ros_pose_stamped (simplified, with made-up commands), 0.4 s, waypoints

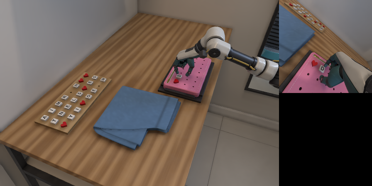R 524 -566 75, 1 0 -100, 96 -27 1, 18, tips 15 24 124, 15 70 126, 6 44 73, -10 40 66, -22 39 59. Base. Camera 585 343 710, 12 -75 -65, -99 -16 0
pose: {position: {x: 0.5242, y: -0.5660, z: 0.0746}, orientation: {x: 0.797, y: 0.604, z: 0.004, w: 0.005}}
gripper: {position: 0.0184}
thumb: {thumb_x: 0.0149, thumb_y: 0.0238, thumb_z: 0.1243}
index: {index_x: 0.0152, index_y: 0.0703, index_z: 0.1257}
middle: {middle_x: 0.0063, middle_y: 0.0443, middle_z: 0.0732}
ring: {ring_x: -0.0103, ring_y: 0.0403, ring_z: 0.0658}
little: {little_x: -0.0218, little_y: 0.0393, little_z: 0.0591}
base: {forward: 0.0000, left: 0.0000, turn_left: 0.000}

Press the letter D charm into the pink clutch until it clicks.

pose: {position: {x: 0.5122, y: -0.5643, z: 0.0716}, orientation: {x: 0.797, y: 0.604, z: 0.004, w: 0.004}}
gripper: {position: 0.0177}
thumb: {thumb_x: 0.0147, thumb_y: 0.0240, thumb_z: 0.1243}
index: {index_x: 0.0152, index_y: 0.0700, index_z: 0.1257}
middle: {middle_x: 0.0063, middle_y: 0.0433, middle_z: 0.0742}
ring: {ring_x: -0.0103, ring_y: 0.0404, ring_z: 0.0662}
little: {little_x: -0.0216, little_y: 0.0395, little_z: 0.0591}
base: {forward: -0.0001, left: 0.0000, turn_left: 0.000}
